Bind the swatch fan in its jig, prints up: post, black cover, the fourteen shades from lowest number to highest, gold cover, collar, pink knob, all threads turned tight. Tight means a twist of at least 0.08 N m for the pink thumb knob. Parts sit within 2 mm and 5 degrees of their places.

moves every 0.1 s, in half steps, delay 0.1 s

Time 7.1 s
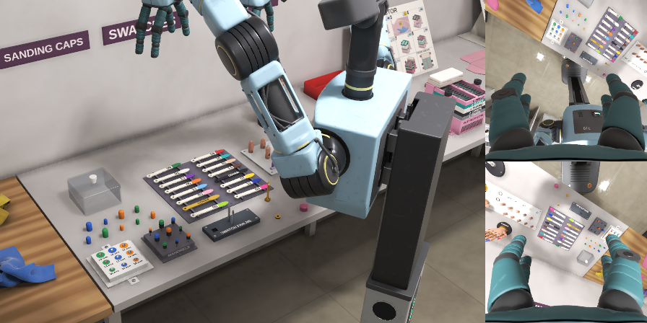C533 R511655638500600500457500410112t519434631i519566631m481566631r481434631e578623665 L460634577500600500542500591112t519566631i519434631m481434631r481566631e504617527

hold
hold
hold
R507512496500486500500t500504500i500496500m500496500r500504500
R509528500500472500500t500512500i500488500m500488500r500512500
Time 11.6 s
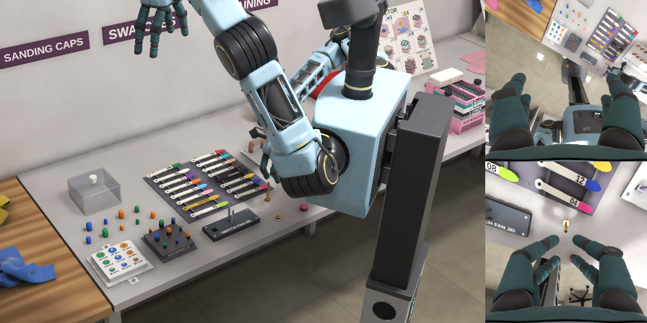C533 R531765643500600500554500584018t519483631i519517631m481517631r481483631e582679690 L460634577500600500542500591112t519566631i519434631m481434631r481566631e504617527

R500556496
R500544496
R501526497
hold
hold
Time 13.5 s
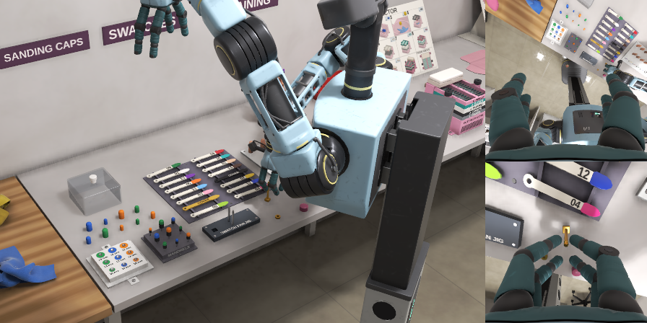C533 R530776643500600500556500583009t519487631i519512631m481512631r481488631e578683690 L460634577500600500542500591112t519566631i519434631m481434631r481566631e504617527

Rt500505500i500495500m500495500r500505500
Rt500503500i500497500m500495500r500505500
Rt500501499i500498499m500499499r500501499
R502498499t500502499i500495498m500498499r500502499
R502490499502500499500
R502476499502498499500t500503499m500497499r500503499
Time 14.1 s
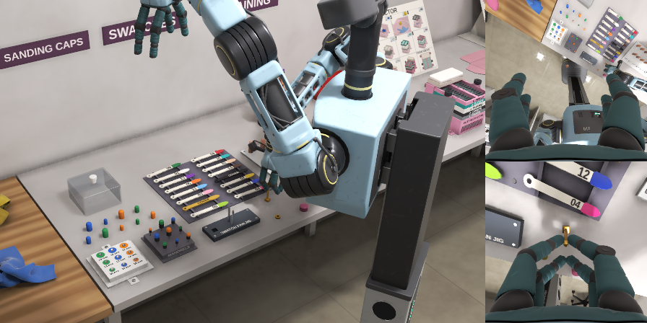C533 R530776643500600500556500583003t519490631i519509632m481507631r481492631e578683690 L460634577500600500542500591112t519566631i519434631m481434631r481566631e504617527

R501456497503488501500
R499440494501476502500
R491422487500464500500
R479414477500456500500e483462502
R457424457500450500500
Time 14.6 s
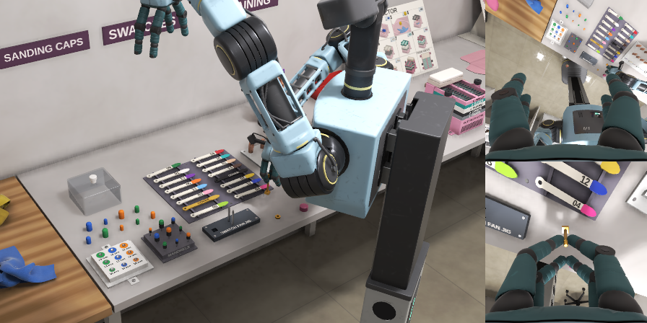C533 R530767643500600501547500588003t519490631i519509631m481507631r481493631e580680690 L460634577500600500542500591112t519566631i519434631m481434631r481566631e504617527

R438444438500448500500
R421468424502446499500
R415486416500444500500
R413494413500442500500
R413498413498442501500
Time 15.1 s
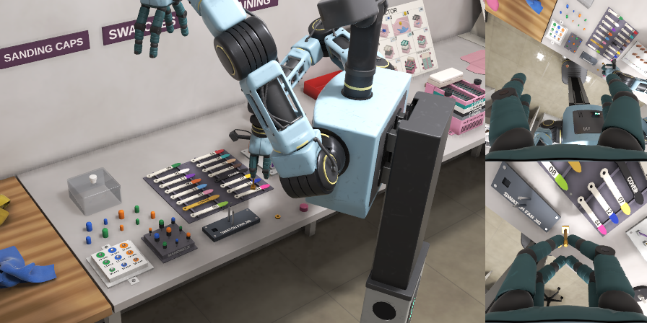C533 R519757634500600501516499599003t519490631i519509631m481507631r481493631e563675686 L460634578500600500542500591112t519566631i519434631m481434631r481566631e504617527

R414498414498444501500
R415502416498444501500e403504429
R422518421498446501500
R430534433499450503500
R450550452499454503500
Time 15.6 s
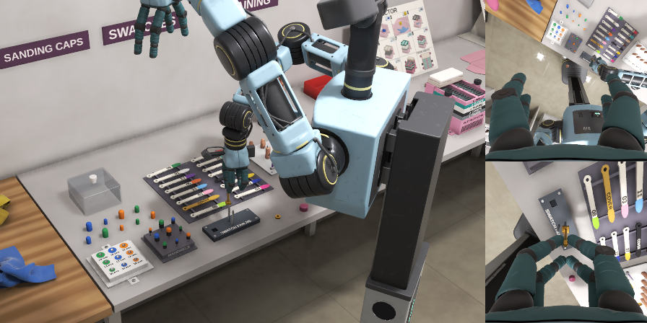C533 R499757615501600501472499596003t519490631i519509631m481507631r481493631e541676673 L460634577500600500542500591112t519566631i519434631m481434631r481566631e504617527

R471556470499458503500
R485550485499464503500
R494538494499472503500
R499522498499482503500
hold
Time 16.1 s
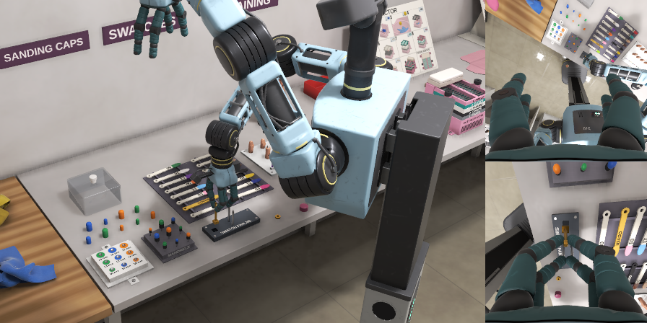C533 R492767608500600501446499584003t519490631i519509631m481507631r481493631e533681665 L460634577500600500542500591112t519566631i519434631m481434631r481566631e504617527

hold
hold
hold
hold
hold
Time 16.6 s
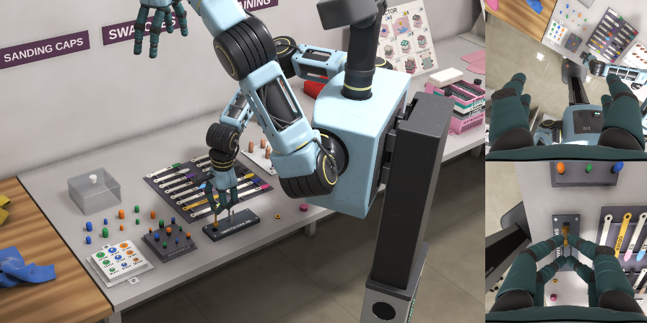C533 R492768608499600500442499582003t519490631i519509631m481507631r481493631e533682665 L460634577500600500542500591112t519566631i519434631m481434631r481566631e504617527

hold
hold
R500508500500498500500
R498516501
R498520501
R500518500
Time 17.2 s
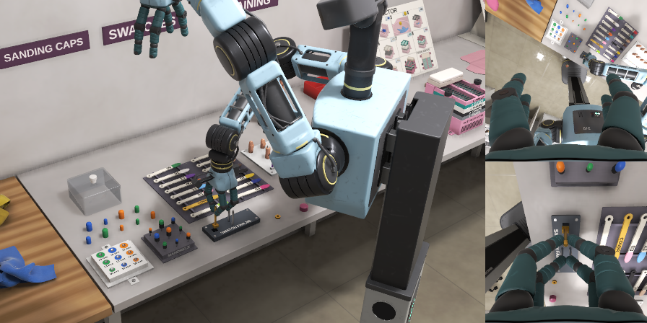C533 R492770609499600500442499581003t519490631i519509631m481507631r481493631e533683664 L460634577500600500542500591112t519566631i519434631m481434631r481566631e504617527

R502512499
hold
R502502499
hold
hold
hold
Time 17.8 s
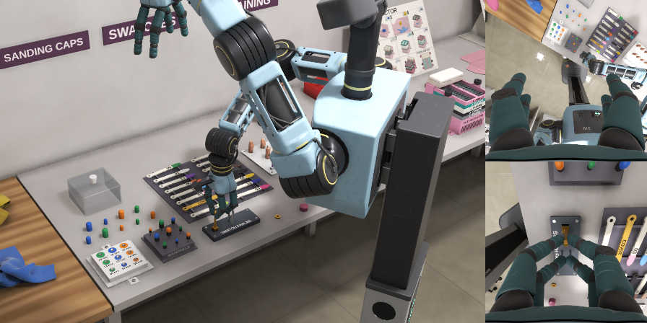C533 R491772609499600500442499581003t519490631i519509631m481507631r481493631e533684664 L459634577500600500542500591112t519566631i519434631m481434631r481566631e504617527

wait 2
R500500500500498500500
hold
R502502499
R502502499
R502504499
R502504499
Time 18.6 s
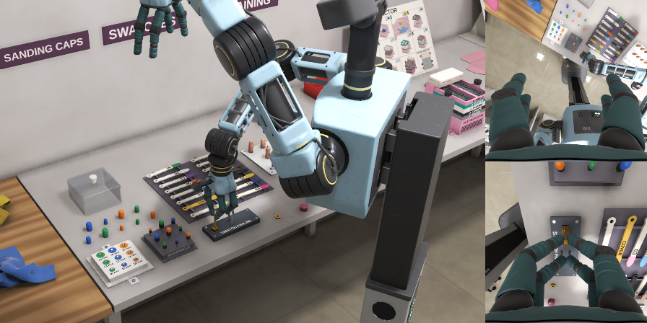C533 R491773609499600500441499581003t519490631i519509631m481507631r481493631e533684664 L460634577500600500542500591112t519566631i519434631m481434631r481566631e504617527

R502504499
R502504499
hold
hold
hold
